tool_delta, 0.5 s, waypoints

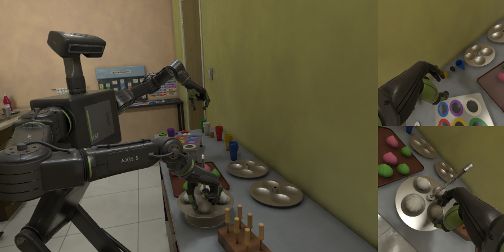R 17 399 620, 0 100 0, 89 0 45, 42, tips 15 18 124, 24 76 125, 7 75 125, -10 40 66, -22 39 59. L 38 212 1161, -1 100 -1, -99 -1 -10, 35, tips 15 -22 124, 24 -71 125, 6 -72 126, -10 -41 66, -21 -39 59. Base. Camera 479, -2 25 97, 100 7 0

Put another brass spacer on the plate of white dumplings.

R472425403500500546499t500500500i500500500m500501500r500500500l500500500 L405535562493524549499t501500500i500500500m500500500r500500499l500500499 B500500500
